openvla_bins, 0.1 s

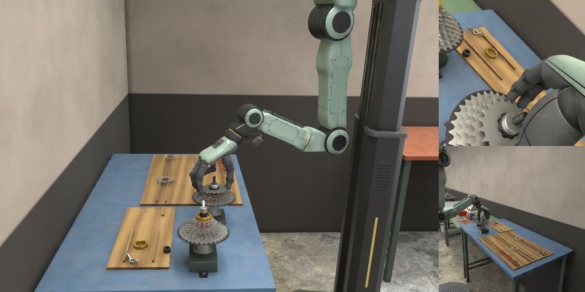R -18 133 1371, -4 96 29, -95 6 -32, 78, tips 19 7 148, 31 103 150, 9 104 150, -13 50 72. Base. Camera 678, 2 -95 -30

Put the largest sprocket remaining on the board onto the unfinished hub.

128 128 128 128 128 128 139 128 128 128 128 128 128 128 128 128 128 128 128 128 128 128
